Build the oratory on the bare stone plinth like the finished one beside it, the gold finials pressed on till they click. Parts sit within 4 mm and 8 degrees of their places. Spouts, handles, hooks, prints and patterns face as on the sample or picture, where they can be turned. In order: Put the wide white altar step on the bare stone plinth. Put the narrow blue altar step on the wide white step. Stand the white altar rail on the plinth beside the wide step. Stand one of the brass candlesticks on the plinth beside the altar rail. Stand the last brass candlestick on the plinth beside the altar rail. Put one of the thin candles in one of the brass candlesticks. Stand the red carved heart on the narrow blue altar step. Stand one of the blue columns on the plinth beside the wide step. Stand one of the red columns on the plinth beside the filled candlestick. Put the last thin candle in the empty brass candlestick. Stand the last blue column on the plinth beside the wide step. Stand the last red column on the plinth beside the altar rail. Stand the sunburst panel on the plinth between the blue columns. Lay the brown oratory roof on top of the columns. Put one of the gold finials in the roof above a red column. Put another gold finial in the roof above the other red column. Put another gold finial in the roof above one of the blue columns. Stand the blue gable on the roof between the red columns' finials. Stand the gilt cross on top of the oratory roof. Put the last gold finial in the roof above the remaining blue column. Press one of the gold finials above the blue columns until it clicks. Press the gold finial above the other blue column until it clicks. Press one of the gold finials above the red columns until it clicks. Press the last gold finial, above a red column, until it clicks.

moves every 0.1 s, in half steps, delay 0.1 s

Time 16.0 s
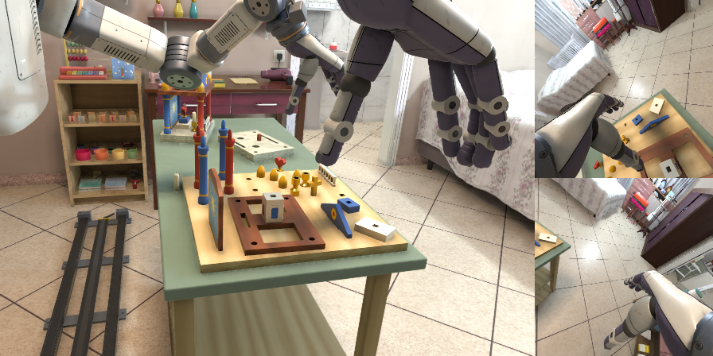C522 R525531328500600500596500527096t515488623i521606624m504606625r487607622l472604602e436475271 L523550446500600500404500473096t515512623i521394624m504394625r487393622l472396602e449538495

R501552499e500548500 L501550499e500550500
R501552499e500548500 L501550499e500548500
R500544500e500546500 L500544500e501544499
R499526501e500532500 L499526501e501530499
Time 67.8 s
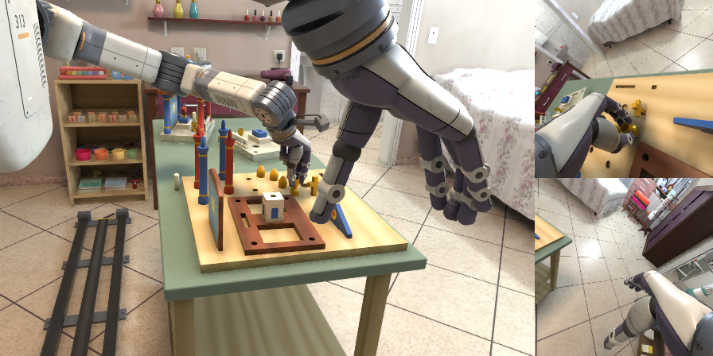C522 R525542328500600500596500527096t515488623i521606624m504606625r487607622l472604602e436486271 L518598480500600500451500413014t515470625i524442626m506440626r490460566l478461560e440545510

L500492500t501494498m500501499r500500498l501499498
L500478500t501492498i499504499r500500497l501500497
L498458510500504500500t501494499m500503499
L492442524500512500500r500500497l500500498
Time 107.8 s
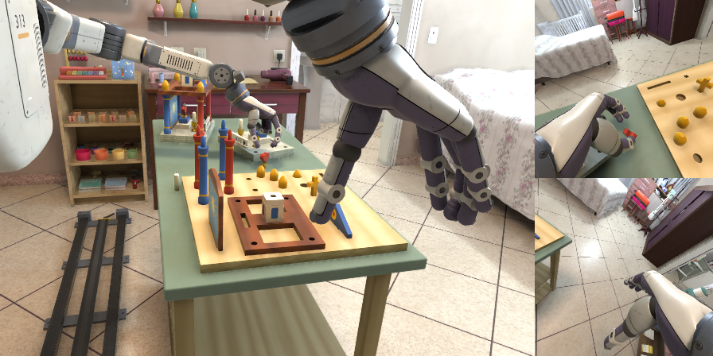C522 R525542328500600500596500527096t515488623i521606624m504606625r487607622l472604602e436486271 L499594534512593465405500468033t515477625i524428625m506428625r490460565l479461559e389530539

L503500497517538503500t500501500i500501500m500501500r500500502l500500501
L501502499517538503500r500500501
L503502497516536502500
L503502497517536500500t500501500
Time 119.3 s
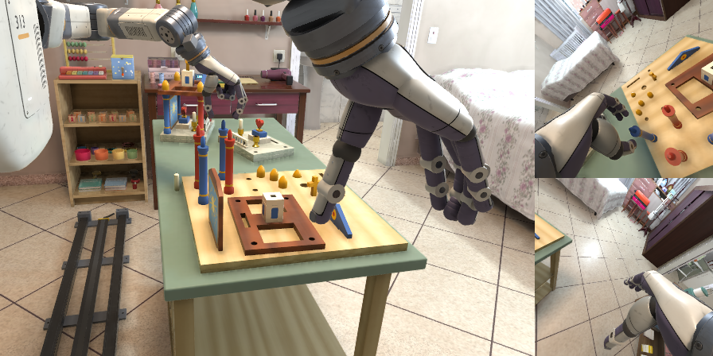C522 R525542328500600500596500527096t515488623i521606624m504606625r487607622l472604602e436486271 L472566499500600500404500473045t515483624i524423626m507424626r490460566l479461560e380519541

L501530501503500500500
L500548500t500495500i500506500m500505500
L500556500t500496500i500506500m500506500
L499556501t500496500i500506500m500506500
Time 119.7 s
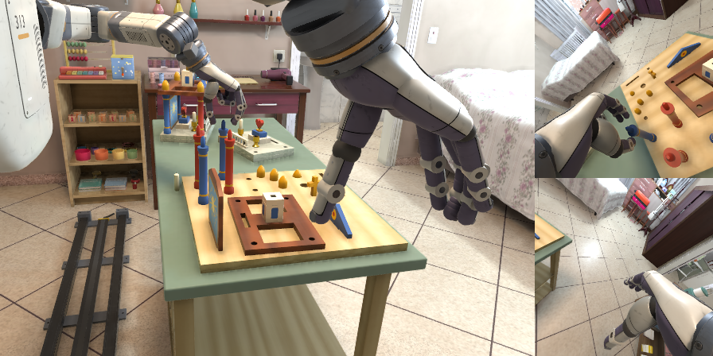C522 R525542328500600500596500527096t515488623i521606624m504606625r487607622l472604602e436487271 L473572500500600501404500473034t515478624i524430626m506429626r490460566l479461560e380521541

L499546501t500496500i500506500m500506500
L500530500t500495500i500506500m500506500
L500518500t500495500i500506500m500506500
L501508501t500495500i500506500m500506500
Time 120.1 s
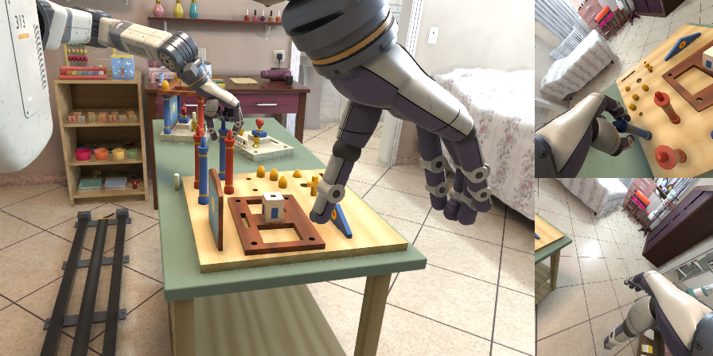C522 R525542328500600500596500527096t515488623i521606624m504606625r487607622l472604602e436487271 L473580500500600501404500473021t515473625i524437626m506437626r490460566l479461560e380523540

Lt500495500i500507500m500506500
Lt500495500i500507500m500506500
Lt500500499i500502499m500506499
Lt500495499i499503499m500502499
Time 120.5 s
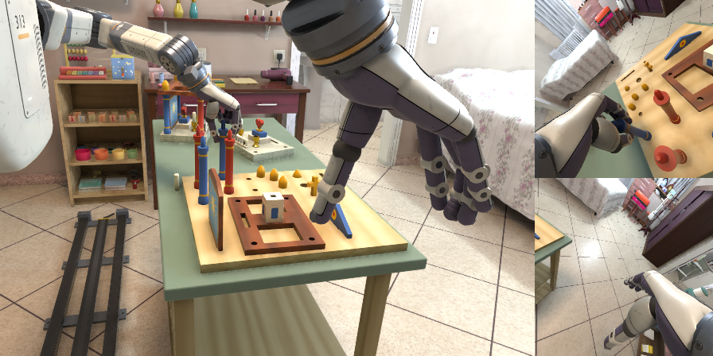C522 R525542328500600500596500527096t515488623i521606624m504606625r487607622l472604602e436487271 L473581500500600501404500473013t515470625i524443627m507442626r490460566l479461560e380523540

L499498499t501493498i499503498r500499498l500500498
L500494497r500500497l500500497
L501488499
L501482499r500500497l500499498
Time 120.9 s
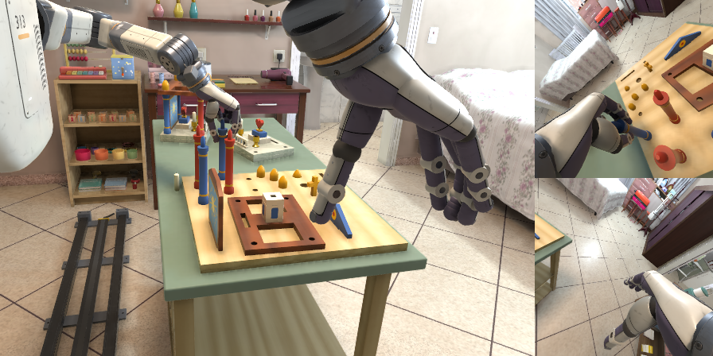C522 R525542328500600500596500527096t515488623i521606624m504606625r487607622l472604602e436487271 L473581500500600501404500473012t515470625i524443626m507443626r490459564l479461558e380523540

L500482500
hold
hold
L500500500
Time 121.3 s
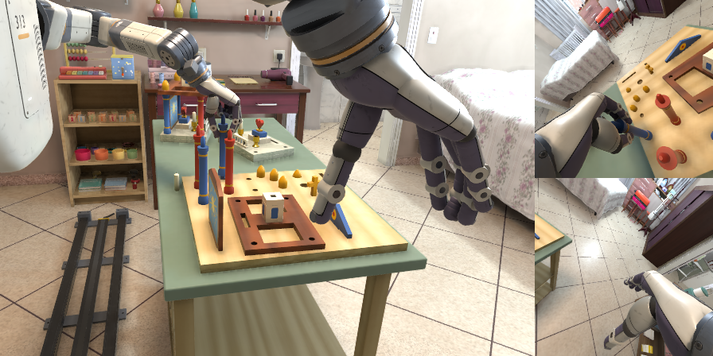C522 R525542328500600500596500527096t515488623i521606624m504606625r487607622l472604602e436487271 L473578500500600501404500473012t515470624i524443626m507443626r490460561l478460556e380523540

hold
L500498500
L501486501
L501472507
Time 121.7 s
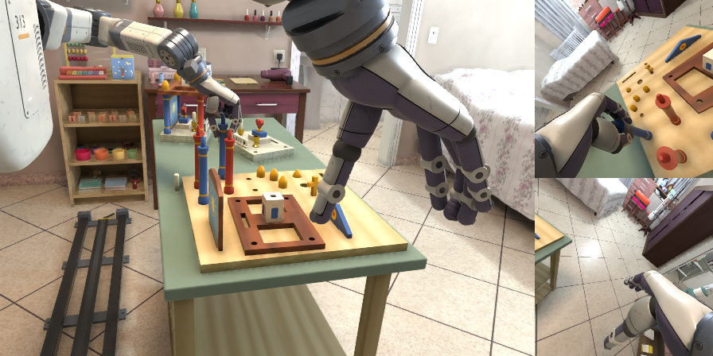C522 R525542328500600500596500527096t515488623i521606624m504606625r487607622l472604602e436487271 L473578500500600501404500473012t515470624i524443626m507443626r490460561l478460556e380523540

L505460531500494500500
L509456561500486500500m499503498r500499499l500500499
L514460587500480500500
L515466602500478500500
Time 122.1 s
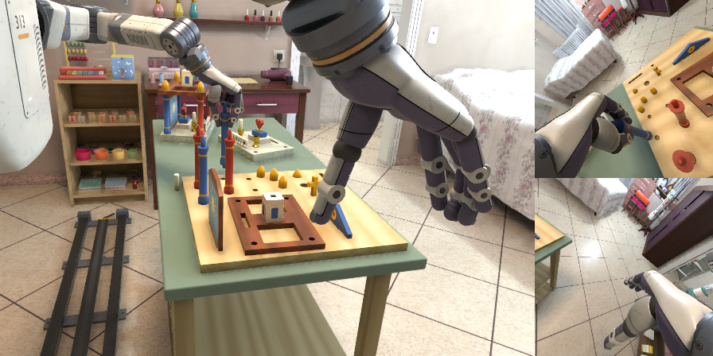C522 R525542328500600500596500527096t515488623i521606624m504606625r487607622l472604602e436487271 L474570507500600501406500467012t515470624i524443626m506443625r490459561l478460556e377520541

L518470613500476500500
L519472615500476500500
L518476613500476500500
L518476613501476499500
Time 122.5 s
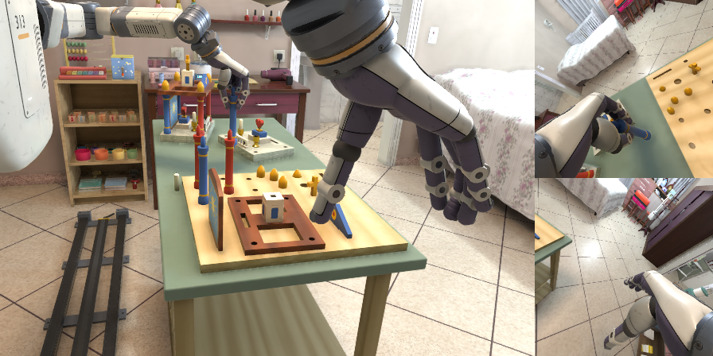C522 R525542328500600500596500527096t515488623i521606624m504606625r487607622l472604602e436487271 L477564527500600500411500454012t515470624i524443626m506443625r490459561l478460555e375519540

L518476613501476499500e513494502
L518476613501476499500e523492503
L519476615500476500500
L519476615500476500500
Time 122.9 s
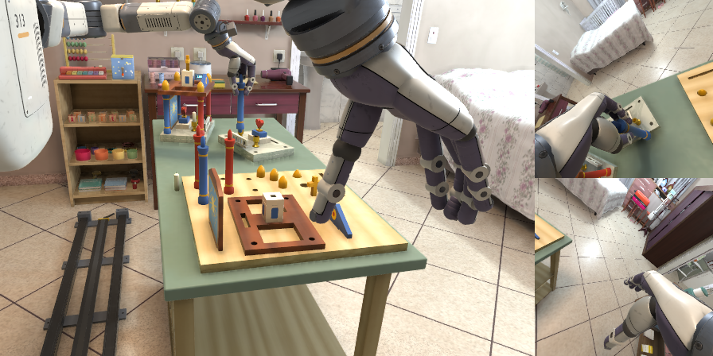C522 R525542328500600500596500527096t515488623i521606624m504606625r487607622l472604602e436486271 L480560549500600500420500440012t515470624i524443626m506443625r490459561l478460555e378518541

L519476612503474500500m500501500
L518476613503474500500
L518478613503476500500
L518480613501476499500
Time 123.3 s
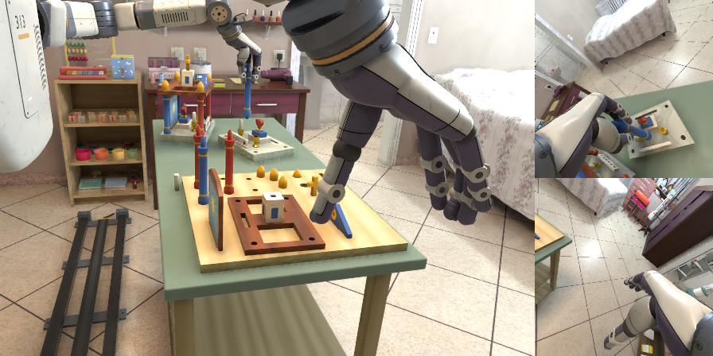C522 R525542328500600500596500527096t515488623i521606624m504606625r487607622l472604602e436486271 L484554575499600500433500426012t515470624i524443626m506443626r490459561l478460555e389518540

L521492614501476499500
L519508609503476500500e579492487
L517540595503478500500
L511566575503484500500
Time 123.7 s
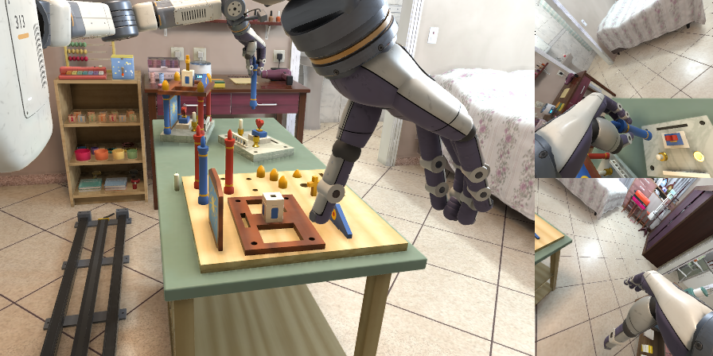C522 R525542328500600500596500527096t515488623i521606624m504606625r487607622l472604602e436486271 L488554598500600500446500416012t515469624i524443626m506443626r490459561l478460555e404517538

L506586544501490501500
L504584518
L503570503
L500550500501500499500
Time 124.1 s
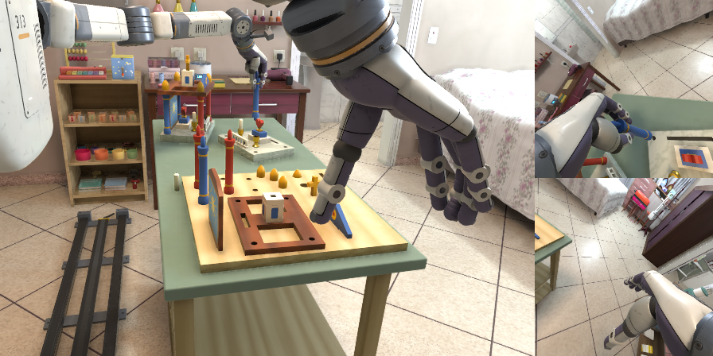C522 R525542329500600500596500527096t515488623i521606624m504606625r487607622l472604602e436486271 L489570605499600500451499413012t515469624i524443626m506443626r490459561l478460555e410523536

L500524500
L500510500
hold
hold
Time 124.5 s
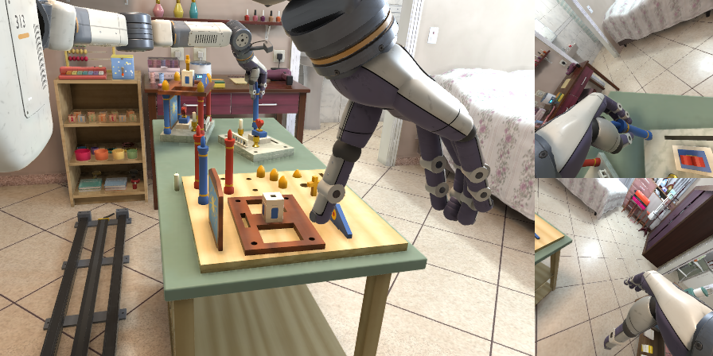C522 R525542328500600500596500527096t515488623i521606624m504606625r487607622l472604602e436486271 L489574606500600500451500413012t515469624i524443626m506443626r490459561l478460555e410524536

hold
L497504500
L496508499
L496506499
L497502500t500495499m500502499
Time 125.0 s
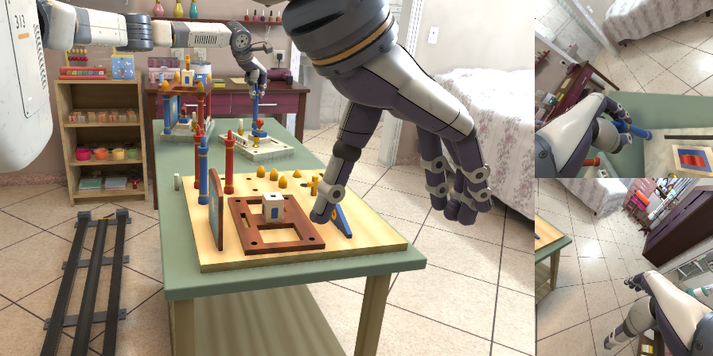C522 R525542328500600500596500527096t515488623i521606624m504606625r487607622l472604602e436486271 L489575605500600500451500413012t515469624i524443626m506443626r490459561l478460555e409525536

hold
hold
L500502500
L500504500
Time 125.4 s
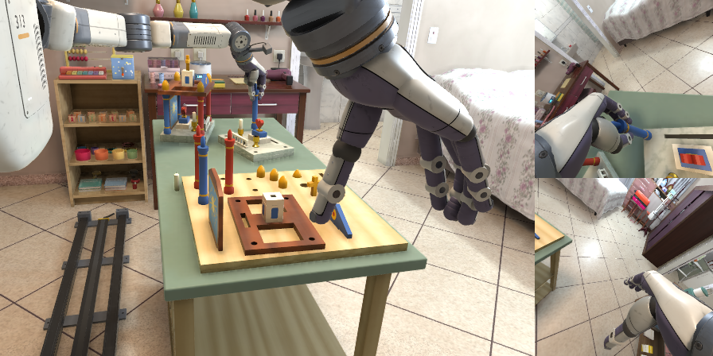C522 R525542328500600500596500527096t515488623i521606624m504606625r487607622l472604602e436486271 L488575605500600500451500413012t515470624i524443626m506443625r490459561l478460555e409525536

L500506500
L500506500
L500506500
L500506500
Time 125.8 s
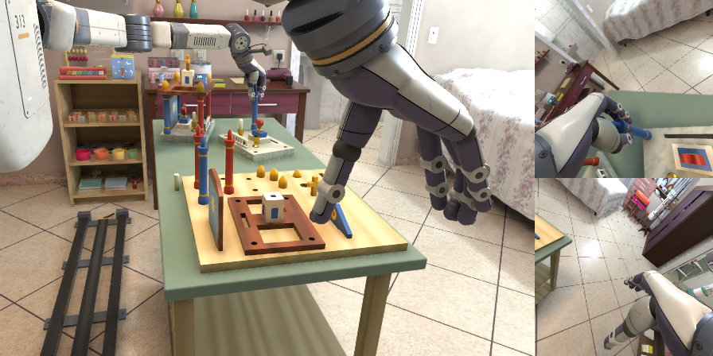C522 R525542328500600500596500527096t515488623i521606624m504606625r487607622l472604602e436486271 L488577605500600500451500413012t514470624i524443626m506443625r490459561l478460555e409525536

L500504500
hold
hold
L501506499
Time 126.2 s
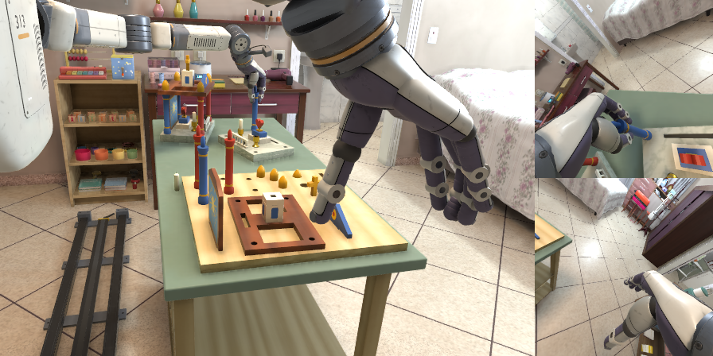C522 R525542328500600500596500527096t515488623i521606624m504606625r487607622l472604602e436486271 L488577605500600500451500413012t514470624i524443626m506443625r490459561l478460555e409526536

L503512497
L503512497
hold
hold
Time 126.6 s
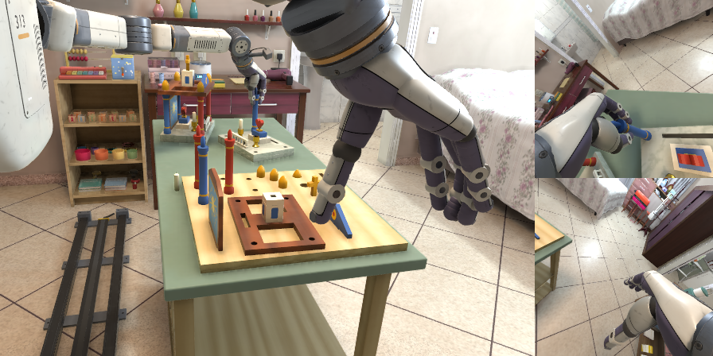C522 R525542328500600500596500527096t515488623i521606624m504606625r487607622l472604602e436486271 L489579605500600500451500413012t514470624i524443626m506443625r490459561l478460555e409526536

Lt500496499i499503499
L500500500t500499500i500501500m500501500
Lt500501500i500499500m500499500
Lt500503500i500497500m500496500
Lt500505500i500495500m500494500
Lt501515500i500481500m500481500r500500502l500500502
Lt501511500m500484500l501501503
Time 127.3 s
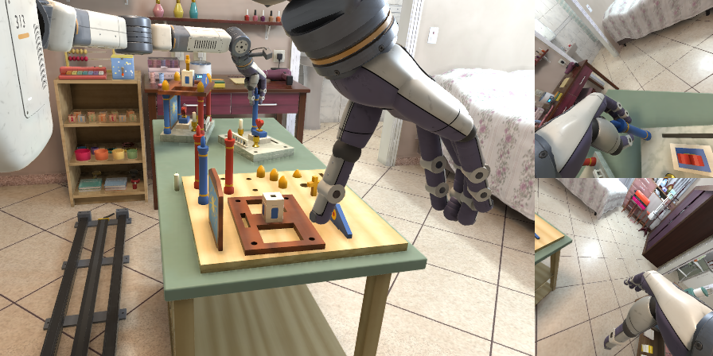C522 R525542328500600500596500527096t515488623i521606624m504606625r487607622l472604602e436486271 L489579605500600500451500413026t514476625i524436626m506435626r490459561l478460555e409526536

hold
Lt500501500i499496500r500500502l501501502
Ll500500502
Lr500500502
hold
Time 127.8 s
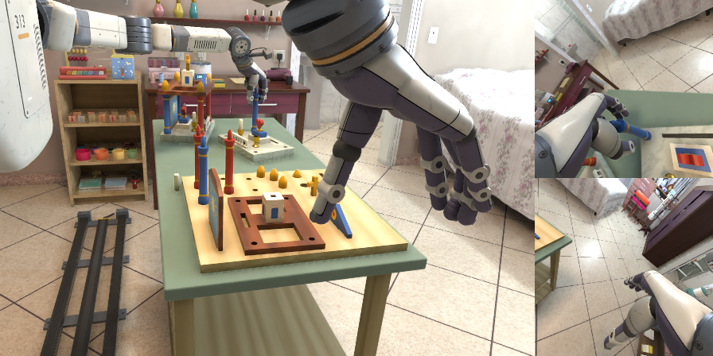C522 R525542328500600500596500527096t515488623i521606624m504606625r487607622l472604602e436486271 L489579605500600500451500413045t515483625i523423626m506423625r490459564l479461559e409526536

Lr500501501
Lr500501501
L500496500
L500484500
L500466500
L499442499
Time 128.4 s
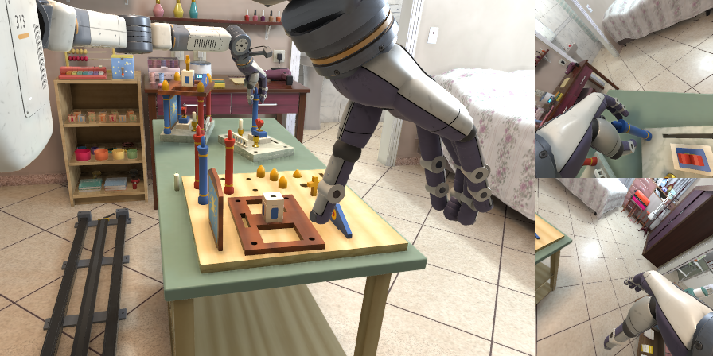C522 R525542328500600500596500527096t515488623i521606624m504606625r487607622l472604602e436486271 L489576605500600500451500413045t515483625i523423626m506423625r490460566l479461560e409525536

L499420493500502500500
L495408477500510500500
L491408456500520500500e447466515
L483428433500530500500
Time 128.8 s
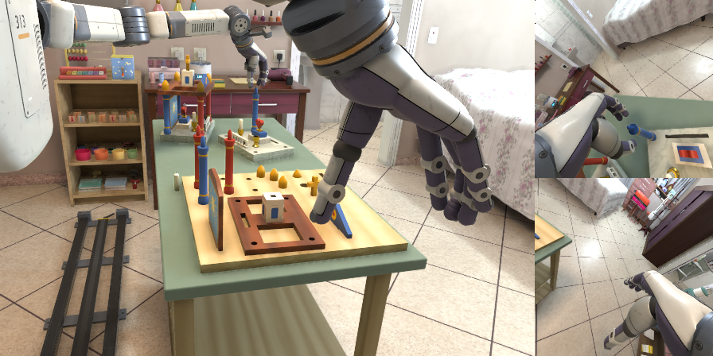C522 R525542328500600500596500527096t515488623i521606624m504606625r487607622l472604602e436486271 L488561602500600501447500415045t515483625i523423626m506423625r490460566l479461560e406521537

L479456418500536500500
L478480410499538501500
L478494410499540501500
L479502409497540500500
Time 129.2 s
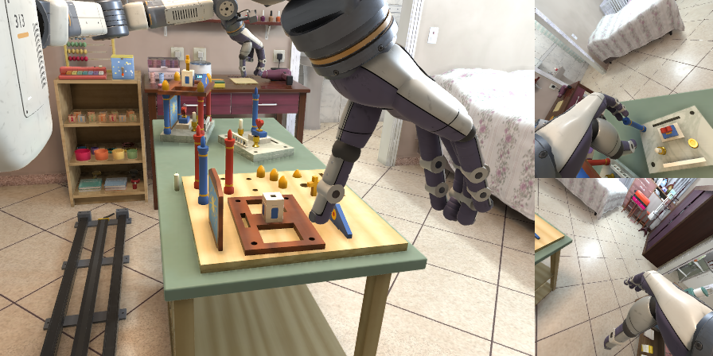C522 R525542328500600500596500527096t515488623i521606624m504606625r487607622l472604602e436486271 L484553584499600501426501433045t515483625i523423626m506423625r490460566l479461560e388518540

L479504409497540500500
L478508408497540500500
L478508408497540500500
L479508409497540500500
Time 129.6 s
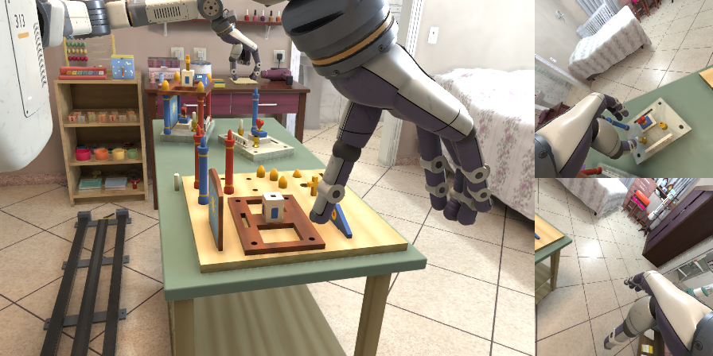C522 R525542328500600500596500527096t515488623i521606624m504606625r487607622l472604602e436486271 L479554566500600501411500455045t515483625i523423626m506423625r490460566l479461560e377517541

L479506409499540501500
L478508410500540500500
L478508410500540500500
L479506412497538500500
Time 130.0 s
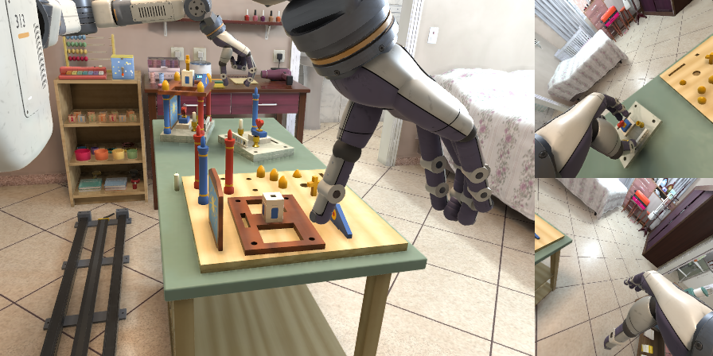C522 R525542328500600500596500527096t515488623i521606624m504606625r487607622l472604602e436486271 L475555548500600501402500481045t515483625i523423626m506423625r490460566l479461560e369516540

L480506411497538500500
L479506409499540501500
L479506412499540501500
L478506410499540501500
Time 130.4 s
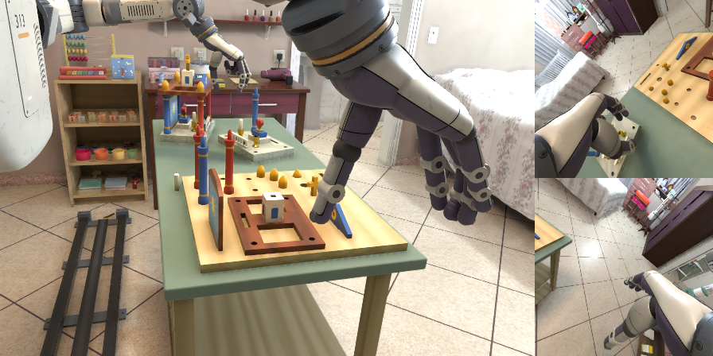C522 R525542328500600500596500527096t515488623i521606624m504606625r487607622l472604602e436486271 L471556532500600501400500505045t515483625i523423626m506423625r490460566l479461560e366516539

L478508410499540499500
L478506410499538499500
L479506412499538501500
L480506411499538501500
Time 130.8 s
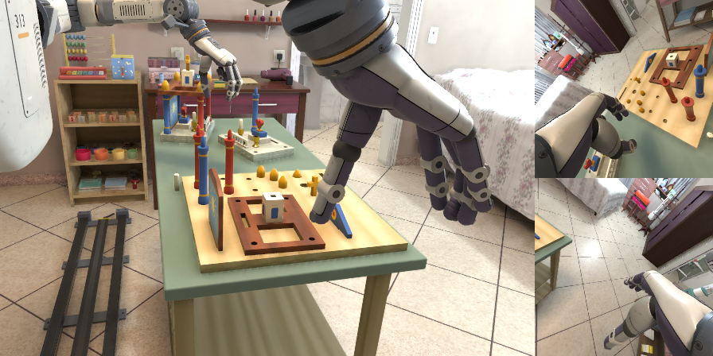C522 R525542328500600500596500527096t515488623i521606624m504606625r487607622l472604602e436486271 L466557512500600501406500534045t515483625i523423626m506423625r490460566l479461560e364515539

L480508411499540501500
L479510412500540500500
L478512413500538500500
L480518422499534501500
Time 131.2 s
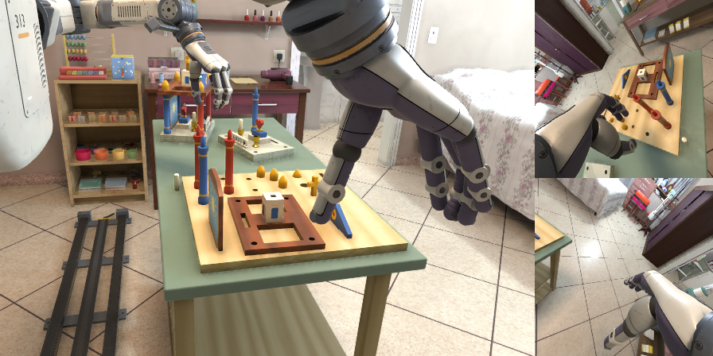C522 R525542328500600500596500527096t515488623i521606624m504606625r487607622l472604602e436486271 L463559496500600501417500556045t515483625i523423626m506423625r490460566l479461560e367516539

L484522435499528501500
L491528456499518501500
L493530476499510499500
L497520491
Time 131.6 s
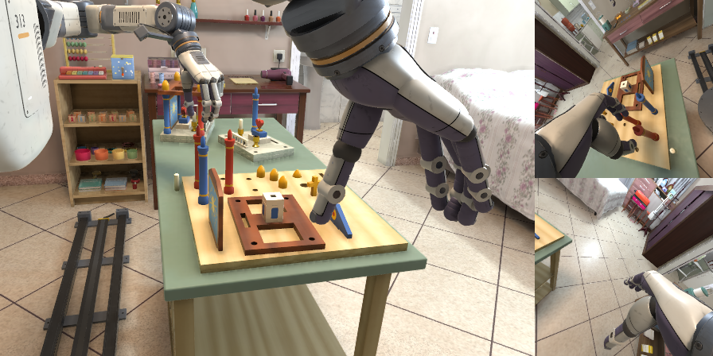C522 R525542328500600500596500527096t515488623i521606624m504606625r487607622l472604602e436486271 L460564484500600500428499569045t515483625i523423626m506423625r490460566l479461560e372518540

L499508499500502500500
hold
hold
L501514501t500494500i500507500m500505500
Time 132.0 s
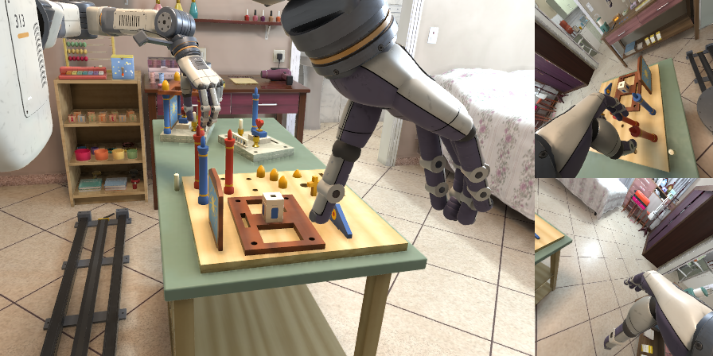C522 R525542328500600500596500527096t515488623i521606624m504606625r487607622l472604602e436486271 L460565484500600500429500570045t515483625i523423626m506423625r490460566l479461560e372519540

L500532500
L500550500t500494500i500507500m500505500
L500556500t500495500i500507500m500505500
L501554501500498500500t500495500i500507500m500505500
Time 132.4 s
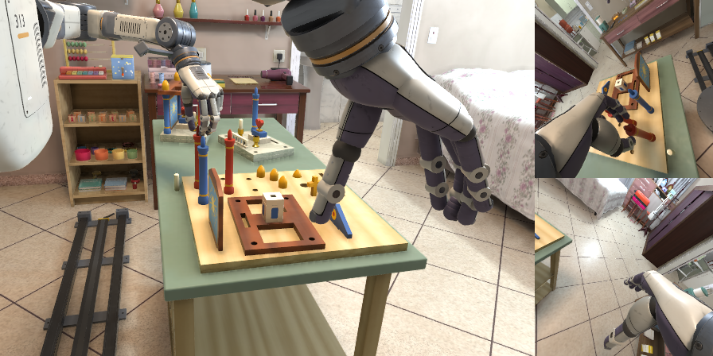C522 R525542328500600500596500527096t515488623i521606624m504606625r487607622l472604602e436486271 L460572484500600500429500570032t515477625i523430626m506429625r490460566l479461560e372520540

L500546500t500495500i500508500m500505500
L500530500t500494500i500507500m500505500
L500518500t500494500i500507500m500505500
L500508500t500495500i500508499m500505500
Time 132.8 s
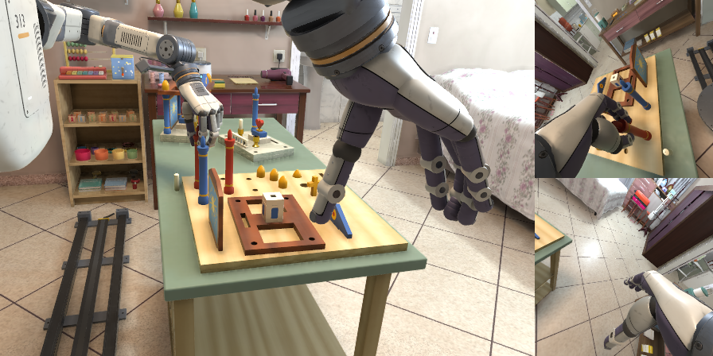C522 R525542328500600500596500527096t515488623i521606624m504606625r487607622l472604602e436486271 L460581484500600500428500569017t515470625i523440626m506436625r490460566l479461560e373521540

Lm500505500
Lt500499499i500502499m500505500
Lm500505500
Lt500494498i500503499m500501499
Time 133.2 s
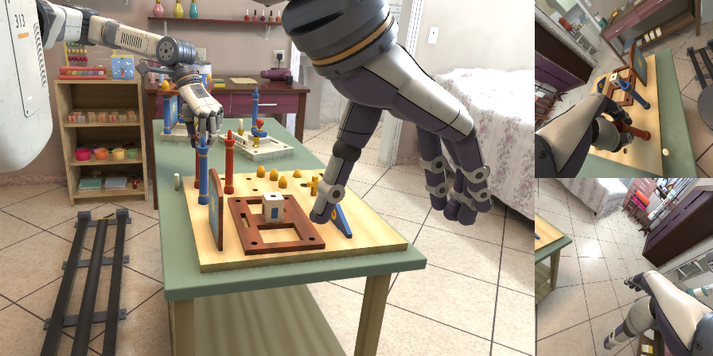C522 R525542328500600500596500527096t515488623i521606624m504606625r487607622l472604602e436486271 L460581484500600500428500569013t515470625i524444626m506441626r490460566l479461560e373522540

L499498499t500491498i499504499r500500498l500500498
L499494496r500500497
L499488496t501493499m500502499l501500497
L499480499m500504499r500499498
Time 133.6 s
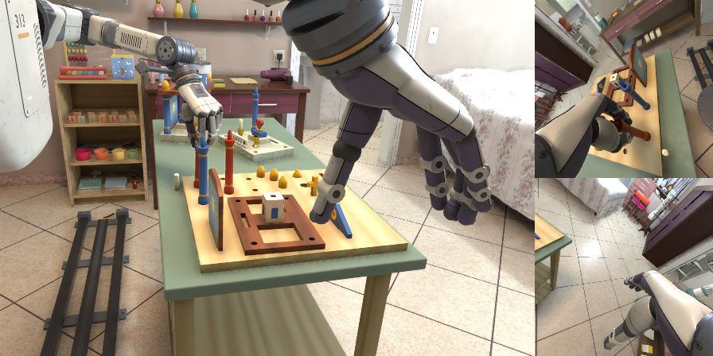C522 R525542328500600500596500527096t515488623i521606624m504606625r487607622l472604602e436486271 L460580483500600500428500570011t514468624i524444626m506439626r490460563l479461558e373521540

L497482500r500499498l500499498
L500490500
hold
hold
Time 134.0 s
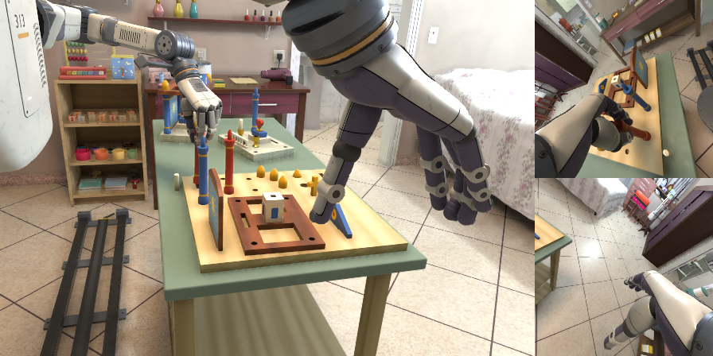C522 R525542328500600500596500527096t515488623i521606624m504606625r487607622l472604602e436486271 L459578483500600500428500569011t515468625i524444626m506440626r490459561l478460556e372521540

L500500500
L500498500
L499486501
L500474508
L502464534500494500500
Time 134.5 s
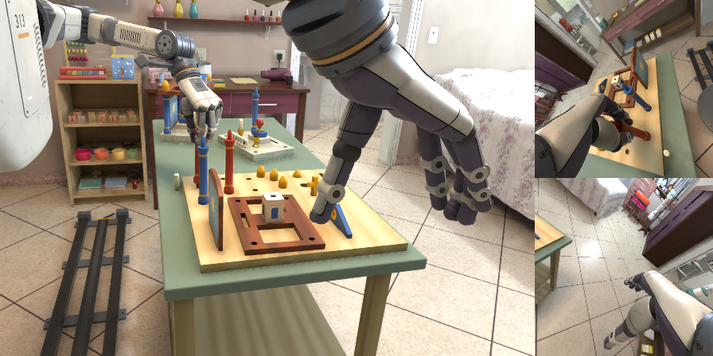C522 R525542328500600500596500527096t515488623i521606624m504606625r487607622l472604602e436486271 L459576483500600500428500569011t515468625i524444626m506440626r490459561l478460556e372520540

L505464562500486500500
L505470589500480500500
L505476603500478500500
L506484613500476500500
